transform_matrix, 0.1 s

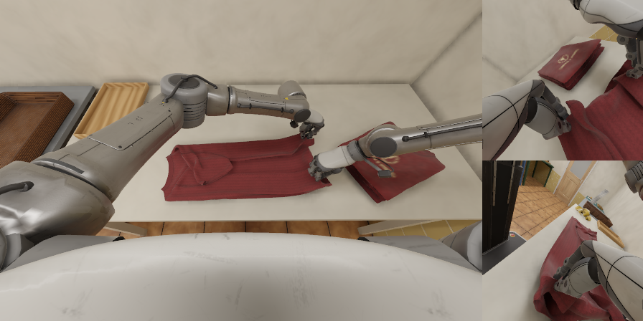R 387 -290 85, 0 0 -100, -3 100 0, 0, tips 17 39 135, 26 54 136, 6 56 136, -11 52 131. L 575 -282 84, 0 -3 -100, -3 100 -3, 1, tips 16 -37 135, 22 -55 136, 6 -55 136, -11 -51 132. Base. Head 0 60. Camera 122 -4 674, 49 0 -87, 0 -100 0
right matrix: -1.000 -0.029 -0.002 0.387 -0.029 1.000 -0.002 -0.290 0.002 -0.002 -1.000 0.085; gripper: 0.000; thumb: 0.017 0.039 0.135; index: 0.026 0.054 0.136; middle: 0.006 0.056 0.136; ring: -0.011 0.052 0.131
left matrix: -1.000 -0.030 0.002 0.575 -0.030 0.999 -0.034 -0.282 -0.001 -0.034 -0.999 0.084; gripper: 0.001; thumb: 0.016 -0.037 0.135; index: 0.022 -0.055 0.136; middle: 0.006 -0.055 0.136; ring: -0.011 -0.051 0.132
base: 0.000 0.000 0.000
head: 0.001 1.052

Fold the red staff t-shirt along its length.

right matrix: -1.000 -0.031 -0.003 0.387 -0.031 1.000 -0.007 -0.279 0.003 -0.007 -1.000 0.105; thumb: 0.020 0.064 0.126; index: 0.022 0.040 0.130; middle: 0.006 0.049 0.132; ring: -0.011 0.051 0.131
left matrix: -1.000 -0.030 -0.003 0.575 -0.030 0.999 -0.044 -0.271 0.004 -0.044 -0.999 0.104; gripper: 0.000; thumb: 0.019 -0.061 0.126; index: 0.021 -0.041 0.130; middle: 0.006 -0.047 0.132; ring: -0.011 -0.052 0.132
head: 0.000 1.052
